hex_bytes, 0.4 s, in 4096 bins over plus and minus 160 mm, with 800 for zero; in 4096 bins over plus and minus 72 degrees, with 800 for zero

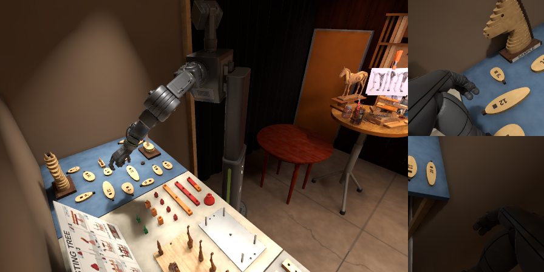R -237 579 1504, 0 100 0, -100 0 8, 65, tips 12 0 104, 20 78 105, 6 78 106, -8 34 56, -18 33 50. L -409 621 802, -15 97 19, 77 0 64, 64, tips 13 -1 105, 20 -78 105, 5 -78 105, -8 -34 55, -18 -33 50. Base. Camera 789, -1 51 86, 100 2 0

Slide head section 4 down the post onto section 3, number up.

8018048018008008003088008008008008008008008008008008008008008008006DB804C9780080080035A800800800800800800800800800800800800800800800800800800
